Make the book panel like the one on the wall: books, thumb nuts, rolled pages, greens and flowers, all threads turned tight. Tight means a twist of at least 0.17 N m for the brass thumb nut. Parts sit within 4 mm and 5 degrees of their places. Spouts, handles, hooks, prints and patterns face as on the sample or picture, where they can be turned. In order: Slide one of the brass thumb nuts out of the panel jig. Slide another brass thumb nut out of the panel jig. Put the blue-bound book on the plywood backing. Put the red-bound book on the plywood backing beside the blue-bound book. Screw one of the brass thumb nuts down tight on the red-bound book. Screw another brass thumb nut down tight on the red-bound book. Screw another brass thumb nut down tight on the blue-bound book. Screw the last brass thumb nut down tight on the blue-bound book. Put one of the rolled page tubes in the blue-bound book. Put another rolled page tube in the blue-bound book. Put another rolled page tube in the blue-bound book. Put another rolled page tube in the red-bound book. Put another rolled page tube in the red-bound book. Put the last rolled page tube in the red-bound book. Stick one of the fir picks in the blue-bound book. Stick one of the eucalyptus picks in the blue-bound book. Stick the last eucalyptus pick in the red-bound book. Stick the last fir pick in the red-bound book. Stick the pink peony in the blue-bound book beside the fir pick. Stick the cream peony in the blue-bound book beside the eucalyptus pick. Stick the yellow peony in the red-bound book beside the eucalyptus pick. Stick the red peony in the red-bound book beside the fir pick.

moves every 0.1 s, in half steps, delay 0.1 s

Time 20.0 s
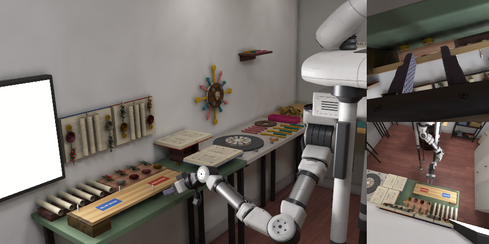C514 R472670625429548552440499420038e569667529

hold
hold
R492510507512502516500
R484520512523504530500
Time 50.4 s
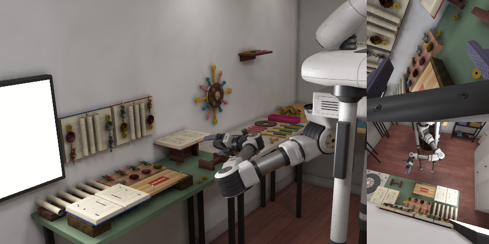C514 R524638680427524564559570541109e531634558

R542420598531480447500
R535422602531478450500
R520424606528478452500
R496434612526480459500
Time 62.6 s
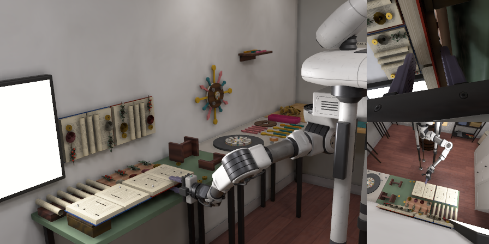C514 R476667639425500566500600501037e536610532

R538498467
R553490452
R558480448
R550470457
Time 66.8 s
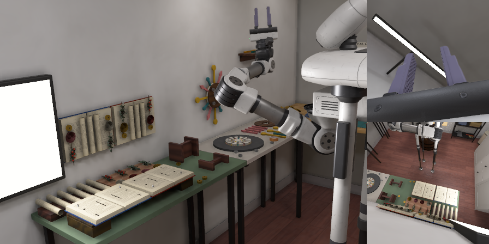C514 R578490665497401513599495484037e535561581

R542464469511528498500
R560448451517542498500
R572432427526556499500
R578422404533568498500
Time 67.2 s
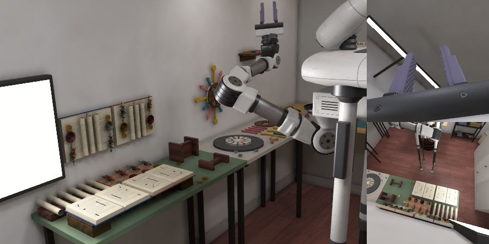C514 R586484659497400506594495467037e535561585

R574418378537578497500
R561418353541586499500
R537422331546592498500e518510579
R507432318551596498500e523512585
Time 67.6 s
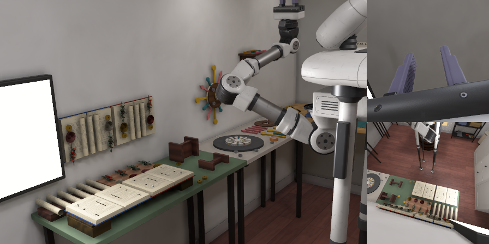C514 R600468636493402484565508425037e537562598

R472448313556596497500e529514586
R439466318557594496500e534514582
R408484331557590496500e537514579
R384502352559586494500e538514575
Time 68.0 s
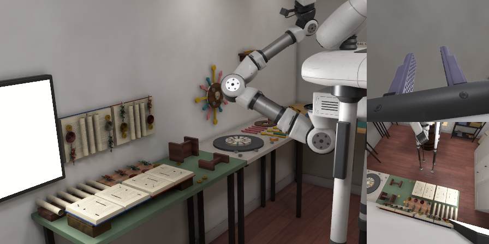C514 R596457599472413460508539408037e543564614

R368518377557578493500e540514571
R363532405553568491500e540516565
R366540430547558491500e538514557
R379544454542548490500e535514547
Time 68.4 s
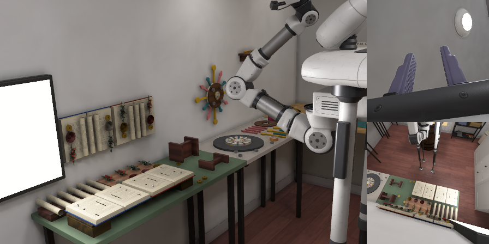C514 R571459574444431453466570438037e551567628

R397542472535538491500e528510536
R423534484528528492500e523506527
R451524492519518494500e516504518
R476512497
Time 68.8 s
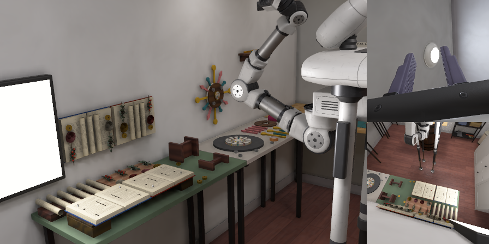C514 R549468567428447456457584468037e556569636

hold
hold
R503500500
hold
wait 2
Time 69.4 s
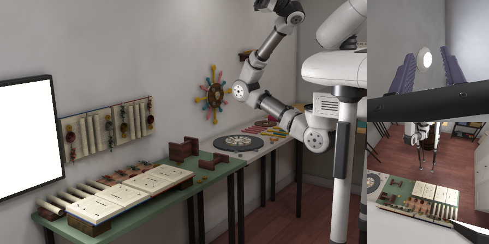C514 R546469566426449456457586473037e557570637

R497502500502502499500
R483508499506506498500
R456522498513514497500
R423540503523524493500e523512527
R393560510532534488500e535514538
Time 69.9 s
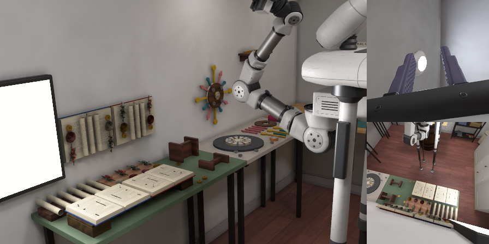C514 R541472566422453458457588481037e558570638

R369582526541540483500e545516543
R351606544549544477500e550520546
R338632573555548472500e561522550
R338656603559548465500e571524552
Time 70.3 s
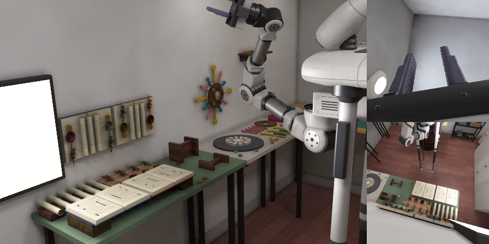C514 R514490572408474471468593519037e566573646

R347682632560546459500e578530551
R365700659559544452500e581532549
R393712679556540449500e589532545
R426716687551532446500e592530540
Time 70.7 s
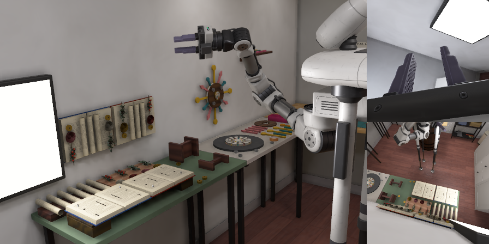C514 R485527599400508498505580560037e581579656

R459716688544526447500e590534534
R488704676535522449500e586528526
R511686657528518452500e577524519
R526658631522514458500e567520514
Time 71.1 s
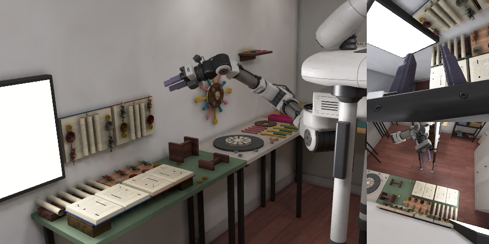C514 R478569635410539521540552575037e598586663

R529628601515508466500e552516508
R527592572510506475500e539514506
R518554540505504485500e520504501
R509522516
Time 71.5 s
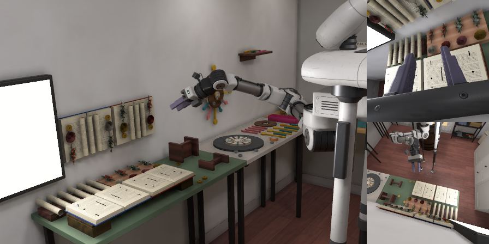C514 R483593654421554530553534577037e609590665

hold
hold
R499498498
hold
hold
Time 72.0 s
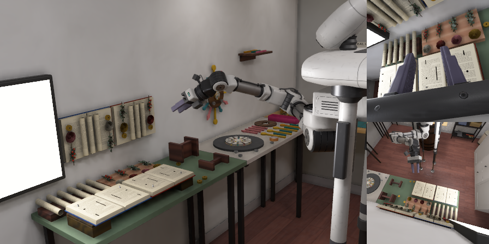C514 R484594655423555531554533577037e610590665

R501502502
R507520515502500496500
R523564546504502483500e525508502
R553622586508504469500e552518503
R589672616508506457500e575526501
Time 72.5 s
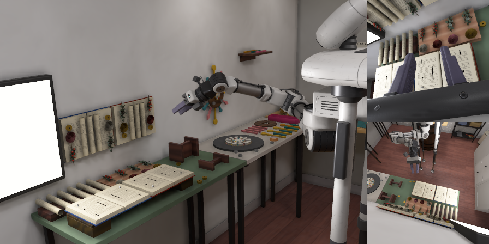C514 R485599658425558532556530578037e612591665

R618698622505504451500e588536498
R631694606502502453500e588532493
R619660577499502462500e576526490
R583604545496502474500e546512492
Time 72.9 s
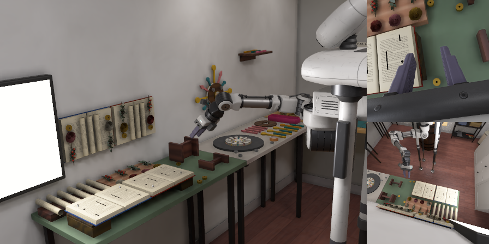C514 R506635681446576536563508577037e628597665

R540546519e520502496
R511510504500500494500e507500499
Re496502501
hold
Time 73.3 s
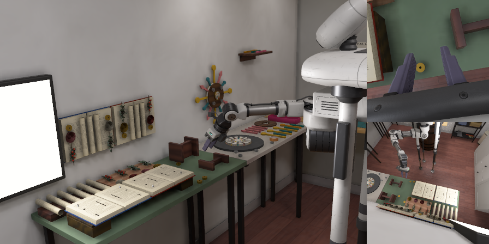C514 R518649686455582535564502577037e635599664

hold
B502502500
B509506500
B520513500
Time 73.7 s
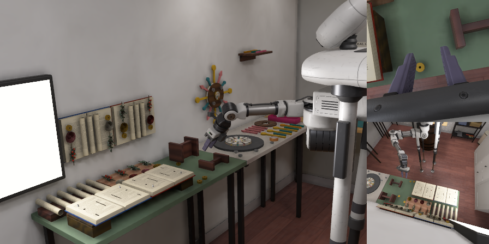C514 R517649686456582536564501577037e634599664

B532521500
B542529501
B550534501
B555537501
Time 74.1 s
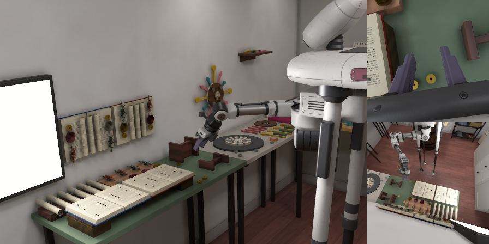C514 R504649688456582536564501577037e621599666

B557538500
B556537500
B553535501
B547532501
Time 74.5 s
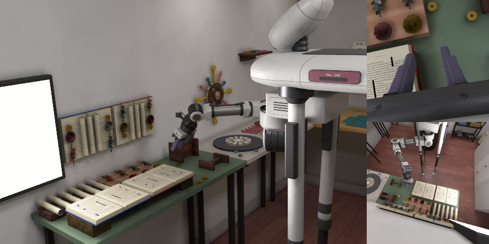C514 R477649691456582536564501577037e594599669

B539527501
B529520500
R503498500 B518512500
hold
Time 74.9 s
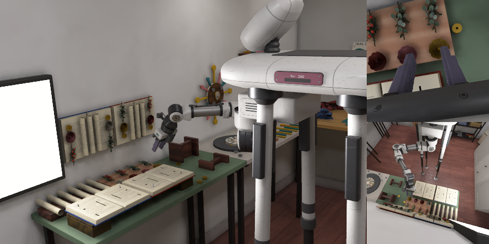C514 R456649692456582535564501577037e574599671

hold
hold
hold
hold
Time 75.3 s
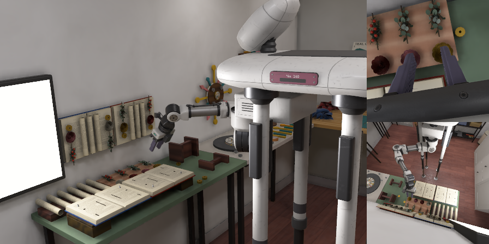C514 R455649693456582536564501577037e572599671

hold
hold
R510510515487516500500
R523520530474534501500
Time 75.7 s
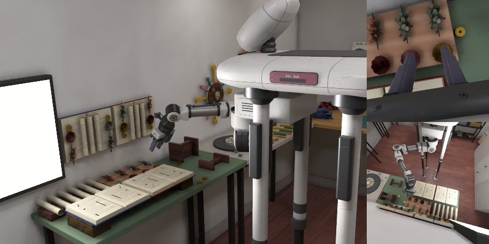C514 R455649693456582535564501577037e572599671

R536532548462556501500
R545540559456572501500
R550544565455582496500e480518504
R551544567456586495500e473512505
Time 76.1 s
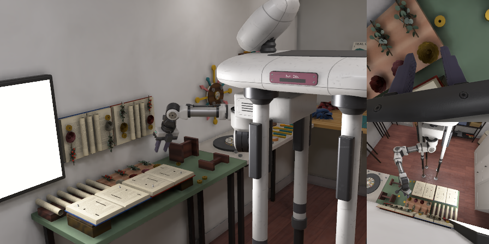C514 R462656703469591527589518542037e570604671

R551542567461588491500e465506506
R551542567467590489500
R550542565471590485500
R548538562476586484500
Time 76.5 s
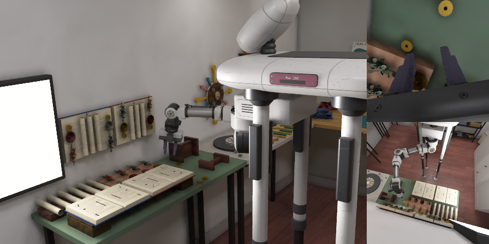C514 R472664717489598515597514478037e564606672

R540532550483572486500e449502504
R528524536490552488500
R515510521496528493500
hold
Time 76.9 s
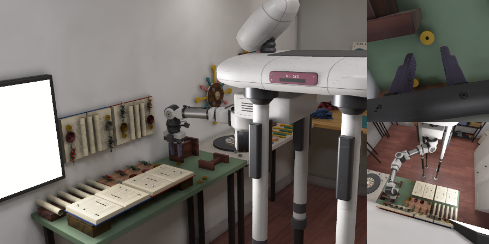C514 R480670726504600505577500437037e554607673

hold
R500500500500500500500
R500500500
hold
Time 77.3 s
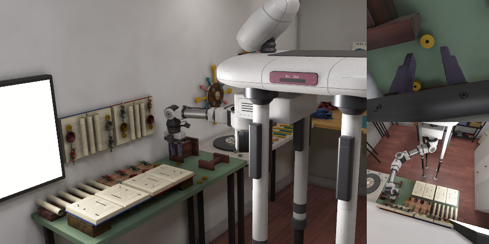C514 R480671727504600505576500435037e553607673

R500510500
R501528502
R503544503
R501548504
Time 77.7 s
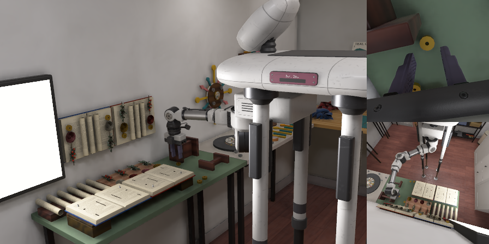C514 R480674727504600505576500435037e553609673

R500546503
R501540502
R501530502
R501514502
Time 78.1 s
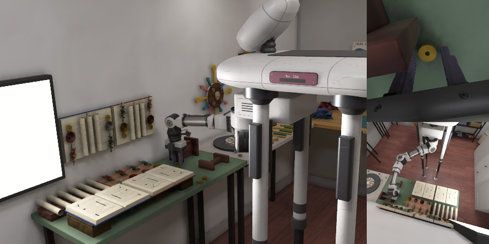C514 R481683727504600505576500435037e552615673

hold
hold
R500500500500500500463
hold
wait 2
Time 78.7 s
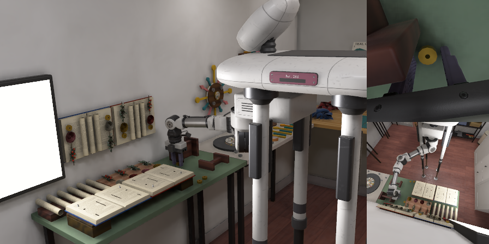C514 R481684727504600505576500435037e552615673

hold
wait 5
R503500500
hold
hold
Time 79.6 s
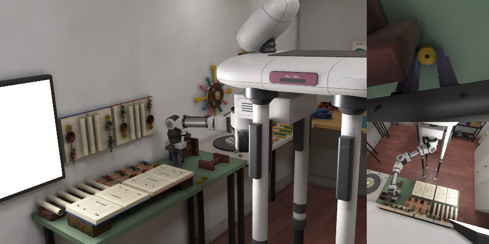C514 R481684727504600505576500435024e552615673

hold
R500474500
R500444497e510464502
R500416494501494502500
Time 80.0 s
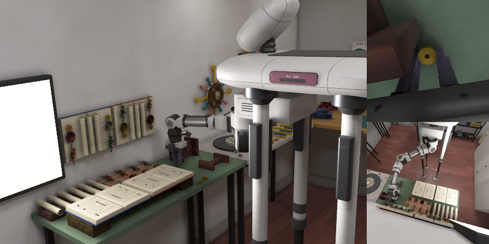C514 R481681727504600505576500435024e552614673

R503410482500484500500
R503426445497452500500
R507448407494420500500e564476495
R511468380494398500500e573482493
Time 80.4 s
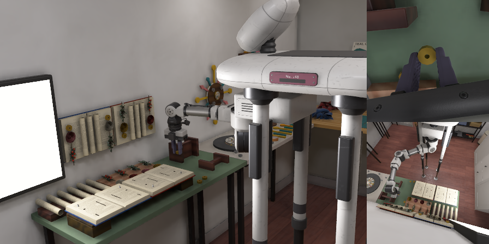C514 R481665720503600505588500453024e557606673

R514474372494390500500e570488490
R513480371496388501500e565498490
R512480369496388501500e553498489
R511480367498386501500e543500489
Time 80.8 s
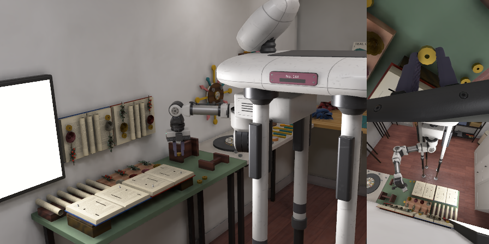C514 R484660695498600503597501525024e572603671

R511480367498386501500e539500490
R510482370500388503500e532498494
R510482376500394503500e523498496
R507484397501412504500e515502495
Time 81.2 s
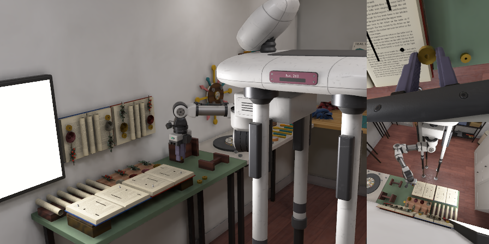C514 R486655669494600501552502586024e580603669

R505488425501436502500e509502498
R502494459501464502500
hold
hold
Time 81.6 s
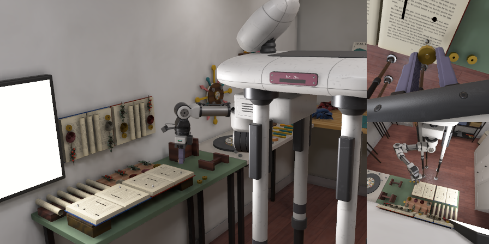C514 R488653656492600500515501599024e582603668

hold
hold
R500516500500494500500
R500532500497486500500
R500544500497480500500
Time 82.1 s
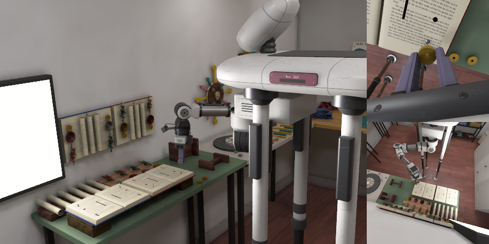C514 R487655656492600500512501599024e582605668

R498542501500480500500
R498534501
R500524500500494500500
R500518500
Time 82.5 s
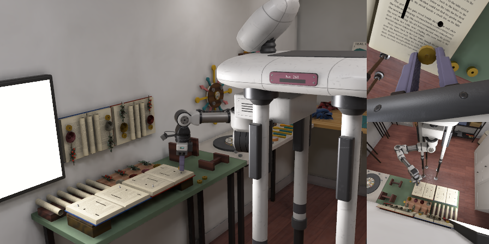C514 R487662656492600498502502600024e582608668

R500514500
R500508500
R500504500
hold
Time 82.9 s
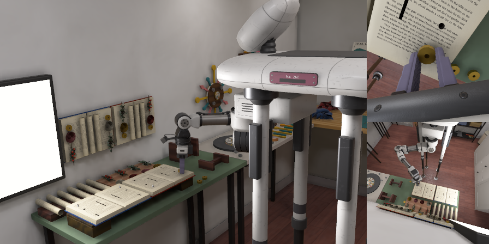C514 R487665656492600498501502600022e582610668

hold
R499504498500546500500e496496501
R497504497500592500500
R497504497500618500500
R497502497500622500500e485500505
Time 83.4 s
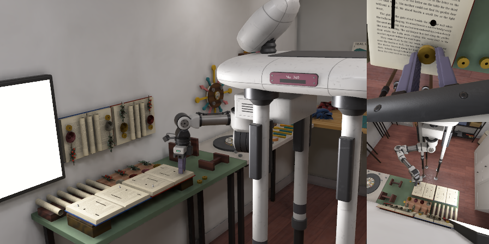C514 R487665655493600501548502588022e581610668

R496502498500622500500
R496502498500622500500
R494502500500622500500
R496502501500622500500e475508505
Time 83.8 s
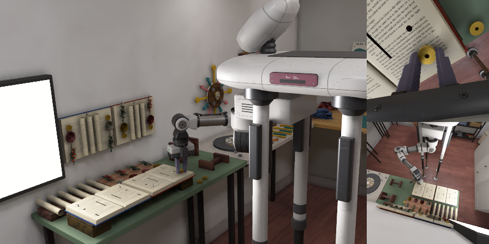C514 R487665655497600505594502534022e578610669

R496502501500622500500
R497502503500622500500e480508504
R497502503500622500500
R497502503500622500500e485486505
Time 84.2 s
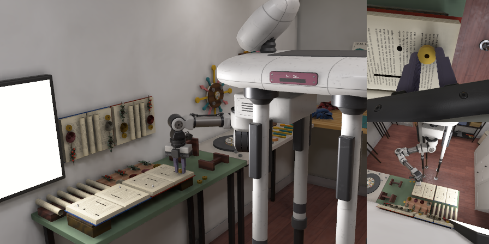C514 R486665655502600504588500453022e574612670

R498502504500622500500e491468505
R498502504498622501500
R501502504497622500500e497500500
R501502504499622498500
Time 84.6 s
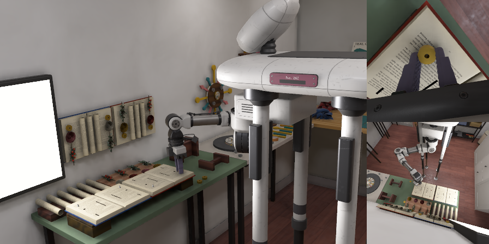C514 R485665656506600500524499403022e572609671

R503502503499622498500
R503502503499620498500e510514497
R504502502499620498500
R504502502497620500500e519510494
